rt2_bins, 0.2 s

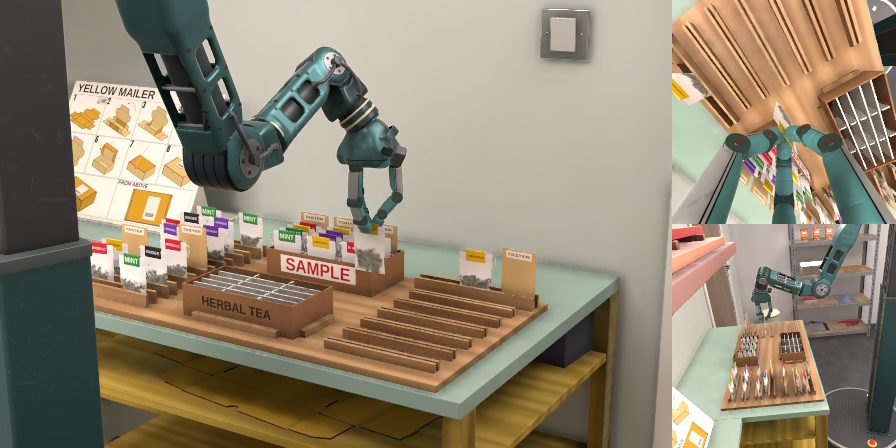R 506 82 151, -1 -2 -100, -74 68 0, 0, tips 0 -8 152, 9 5 153, -6 4 152. Base. Camera -599 -1185 614, 61 75 -27, 77 -64 -1

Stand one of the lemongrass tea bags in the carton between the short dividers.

0 94 144 129 126 130 128 255 128 128 128 128 128 128 128 128 128 128 128 128
